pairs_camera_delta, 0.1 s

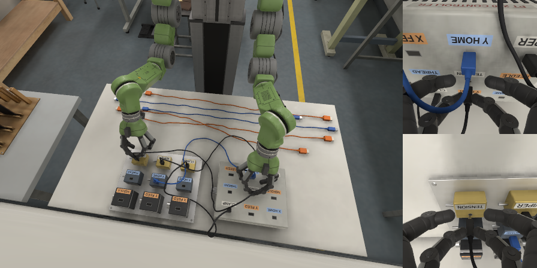R -250 71 750, -4 84 54, 99 11 -9, 36, tips 18 -26 131, 18 26 131, -18 12 145, -18 -11 145. L 178 180 648, -9 84 54, 99 15 -6, 36, tips 18 26 130, 18 -26 131, -18 -14 146, -18 9 145. Base. Camera 1580, -3 -46 -89

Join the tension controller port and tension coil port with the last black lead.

R: position x=+1 y=+2 z=+3 rotation rx=+0.0 ry=-0.1 rz=+0.0 grip=+1 thumb thumb_x=+0 thumb_y=+0 thumb_z=+0 index index_x=+0 index_y=+1 index_z=+0 middle middle_x=+0 middle_y=-23 middle_z=-12 ring ring_x=+0 ring_y=+23 ring_z=-13 | L: position x=+2 y=+3 z=+7 rotation rx=+0.0 ry=-0.6 rz=+0.2 grip=+1 thumb thumb_x=+0 thumb_y=+0 thumb_z=+1 index index_x=+0 index_y=+0 index_z=+0 middle middle_x=+0 middle_y=+25 middle_z=-13 ring ring_x=+0 ring_y=-23 ring_z=-12 | base forward=+0 left=+0 turn_left=+0.0
